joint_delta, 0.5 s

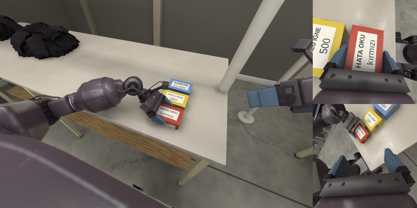R joints 44 42 -6 126 -89 88 12, 524 -134 1070, 6 78 -63, 80 -41 -43, 94. L joints 36 53 -32 120 -91 59 -44, 507 113 893, 0 -78 -62, -100 1 -1, 84. Torso joints 191. Camera 214 30 1296, 61 25 -75, 39 -92 0

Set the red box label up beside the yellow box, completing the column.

L491581585534603532491510
